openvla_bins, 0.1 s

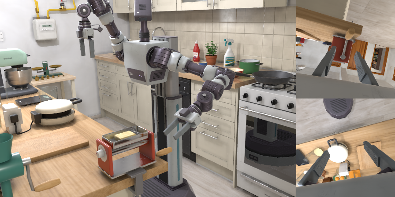R -325 -238 1654, 4 96 28, 58 20 -79, 104. L 90 153 1272, -70 62 -36, 58 20 -79, 54. Camera 582, -4 -96 -27

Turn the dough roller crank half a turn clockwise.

128 128 128 128 128 128 255 125 140 128 128 128 128 132
